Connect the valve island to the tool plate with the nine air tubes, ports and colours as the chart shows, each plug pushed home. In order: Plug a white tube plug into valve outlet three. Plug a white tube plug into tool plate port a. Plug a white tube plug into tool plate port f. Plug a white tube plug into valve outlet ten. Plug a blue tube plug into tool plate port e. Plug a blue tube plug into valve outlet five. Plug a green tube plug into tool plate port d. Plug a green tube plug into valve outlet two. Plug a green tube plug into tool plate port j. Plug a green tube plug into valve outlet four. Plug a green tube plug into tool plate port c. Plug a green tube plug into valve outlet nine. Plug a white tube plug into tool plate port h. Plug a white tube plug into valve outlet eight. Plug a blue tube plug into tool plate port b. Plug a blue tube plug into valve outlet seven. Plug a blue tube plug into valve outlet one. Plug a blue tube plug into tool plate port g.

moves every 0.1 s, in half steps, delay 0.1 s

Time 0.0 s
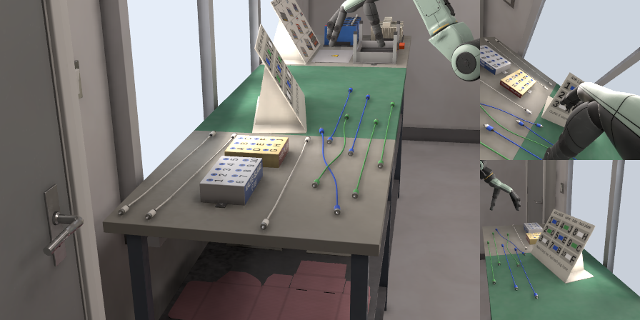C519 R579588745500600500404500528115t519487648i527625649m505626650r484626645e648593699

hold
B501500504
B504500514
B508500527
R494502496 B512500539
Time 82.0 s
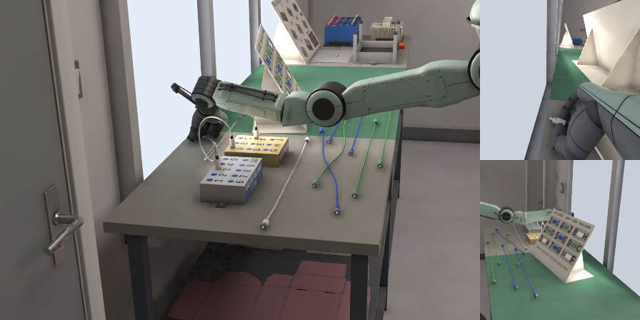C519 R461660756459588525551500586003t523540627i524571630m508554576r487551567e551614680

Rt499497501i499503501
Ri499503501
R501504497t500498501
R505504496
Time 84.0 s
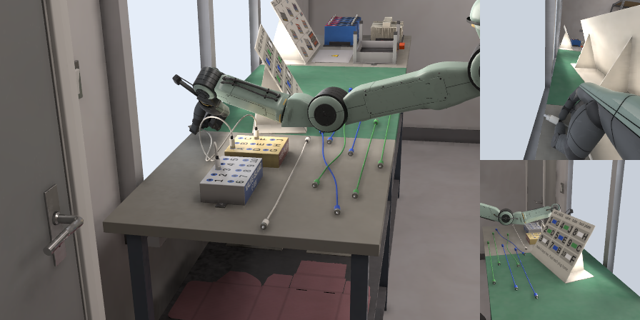C519 R462654755459588524551500586000t522543627i525569629m508554576r487551568e552618679

hold
Rt501508496i501492496
R500504500
R500512500
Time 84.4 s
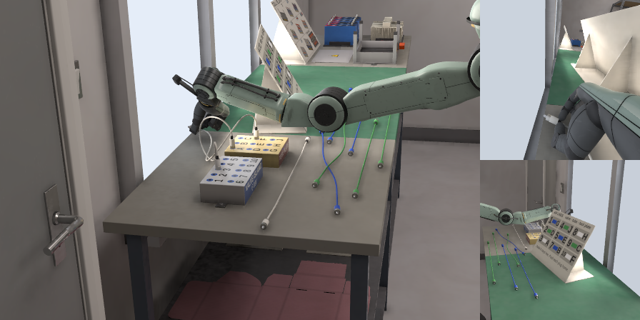C519 R462654755459588524551500586000t522543628i524568630m508554575r487552567e552618679

R500518500
R500520500
R500520500
R500520500
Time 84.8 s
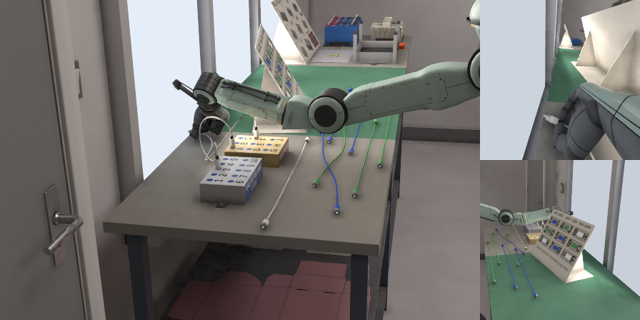C519 R462658755459588524551500586000t522543628i524568630m508554575r487552567e552618679

R500514500t501505498i501496498
R500506500t500501500i500499500
Rt500499500i500501500
hold
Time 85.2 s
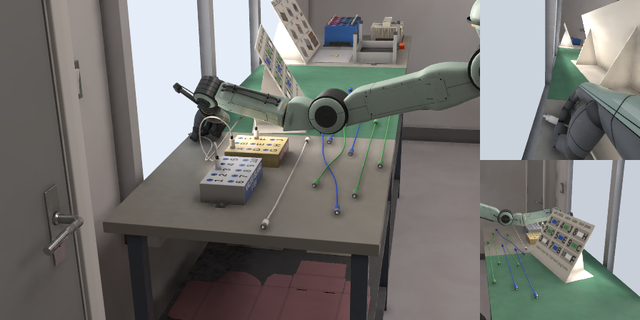C519 R462659755459588525551500586000t522543628i524568631m508554575r487552567e552619679

Rt500498500i500502500
Rt500497501
Rt499494501i499504500
R499504498t499493501i499505500
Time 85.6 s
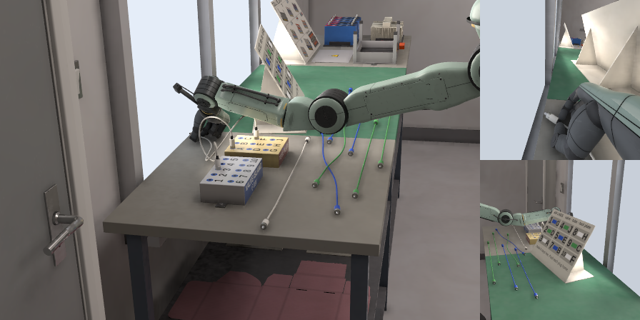C519 R462660755459588525551500586001t523542628i524570630m508554575r487552567e552619679

Rt499493501
hold
R498504501i499502500m500498510r500497509
R495504503t500498501i500499500m500498514r500496512
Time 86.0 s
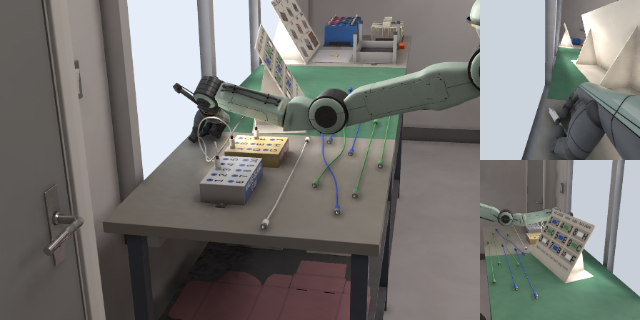C519 R462660755459588525551500586009t522536628i524574630m508554576r487552568e552619679

R493504503t500503500i500496499m500499510r500497509
R491504504t501507498i502492497m500501500r499500500
R491504504t501510497i502491496m500500496r500500496
Rt499500501i499504501m500500503r500500502
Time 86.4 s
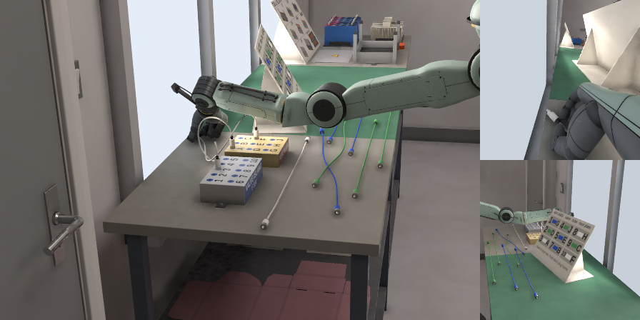C519 R460660756459588524551500586001t523540627i525569628m508553586r486549576e551615680

Rt499496503i498507503
Ri499502503
Rt499501502i500497501
R500504500t499505501i500496501
